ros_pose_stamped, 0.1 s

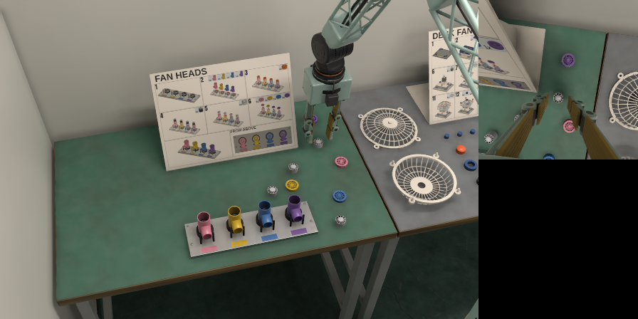R 257 -765 860, 0 0 -100, -100 0 0, 53. Base. Camera 758 382 2144, -14 -64 -75, -98 22 -1
pose: {position: {x: 0.2570, y: -0.7651, z: 0.8596}, orientation: {x: -0.705, y: 0.709, z: -0.001, w: 0.002}}
gripper: {position: 0.0526}
base: {forward: 0.0000, left: 0.0000, turn_left: 0.000}

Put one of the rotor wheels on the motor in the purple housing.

pose: {position: {x: 0.2572, y: -0.7649, z: 0.8600}, orientation: {x: -0.705, y: 0.709, z: -0.001, w: 0.000}}
base: {forward: 0.0001, left: 0.0000, turn_left: 0.000}
